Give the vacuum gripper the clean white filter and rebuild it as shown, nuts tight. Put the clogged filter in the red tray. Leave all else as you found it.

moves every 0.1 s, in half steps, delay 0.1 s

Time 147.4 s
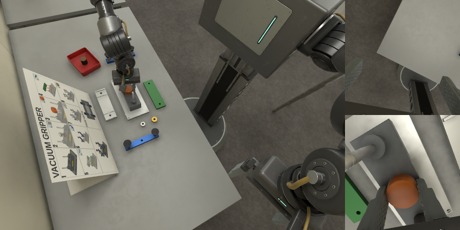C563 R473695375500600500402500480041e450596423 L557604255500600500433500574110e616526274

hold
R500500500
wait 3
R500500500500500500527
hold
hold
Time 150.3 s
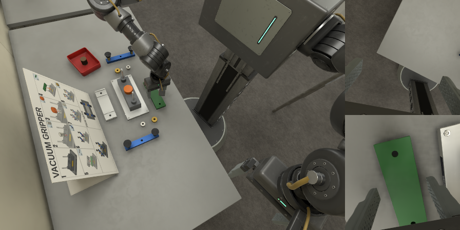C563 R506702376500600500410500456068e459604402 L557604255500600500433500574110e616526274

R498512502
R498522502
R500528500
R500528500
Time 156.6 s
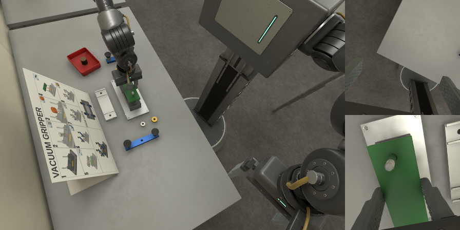C563 R475686371500600500410500456051e450588418 L557604255500600500433500574110e616526273

R500510500
R500510500
R502510500
R500512502
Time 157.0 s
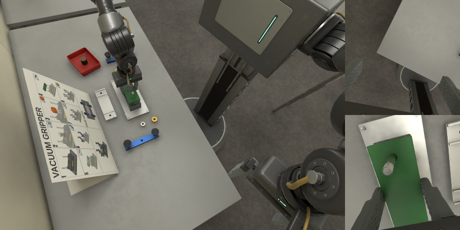C563 R475689371500600500410500456051e450590418 L557604255500600500433500574110e616526273

R500510502
R500506500
hold
hold
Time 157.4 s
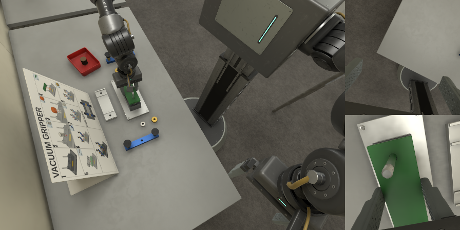C563 R475690371500600500410500456051e450590418 L557604255500600500433500574110e616526273

hold
R500500500
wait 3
R500500500500500500517
hold
hold
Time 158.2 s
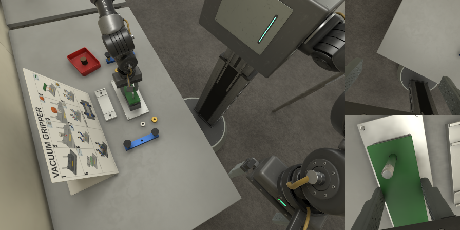C563 R475690371500600500410500456051e450590418 L557604255500600500433500574110e616526273

hold
hold
R500484500
R498466500
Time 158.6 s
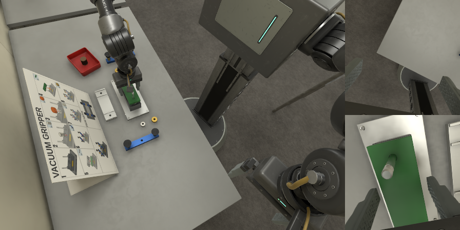C563 R475690371500600500410500456068e450590418 L557604255500600500433500574110e616526273

R478458493
R453462486
R423478474
R402496469
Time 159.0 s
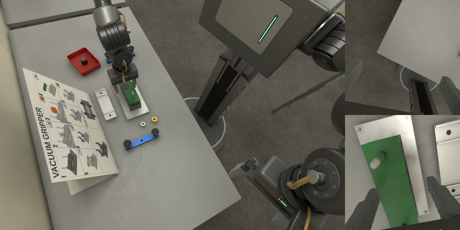C563 R467682368500600500410500456068e450585419 L557604255500600500433500574110e616526273

R396524467
R402546469
R427564476
R451572485
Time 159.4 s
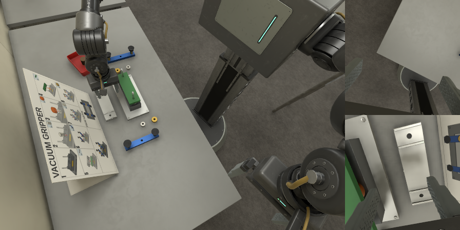C563 R451688363501600500410501456068e451587417 L557604255500600500433500574110e616526273

R480566493
R492550498
R500528498
hold
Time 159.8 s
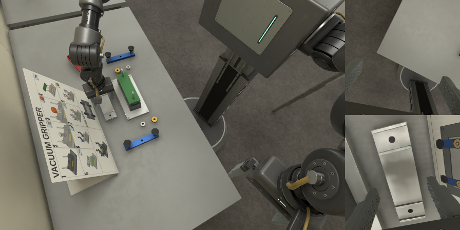C563 R446699362501600500410500456068e453595412 L557604255500600500433500574110e616526273

hold
hold
R500514502
R500530502
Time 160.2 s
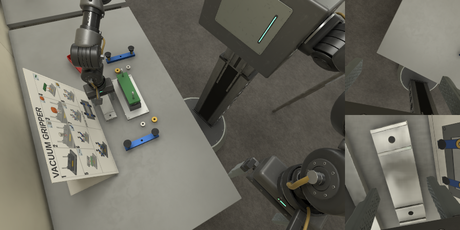C563 R446700362500600500410500456068e453596412 L557604255500600500433500574110e616526273

R500538502
R500536500
R500528498
R502524500
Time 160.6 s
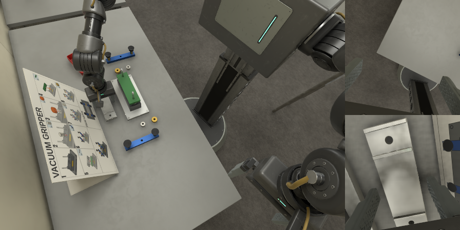C563 R446706362500600500410500456068e454600411 L557604255500600500433500574110e616526273

R500514500
hold
hold
hold
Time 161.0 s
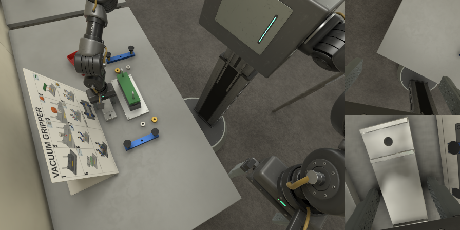C563 R446709362500600500410500456068e455603410 L557604255500600500433500574110e616526273

R500498500500500500473
hold
hold
hold
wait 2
